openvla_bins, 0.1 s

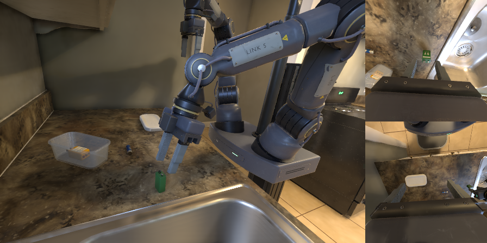R 29 -275 708, -9 94 33, 40 34 -85, 110. L -38 96 417, -34 93 15, 56 33 -76, 48. Camera 307, 9 -94 -33

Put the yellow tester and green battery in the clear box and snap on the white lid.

128 128 128 128 128 128 255 125 135 129 127 130 128 112
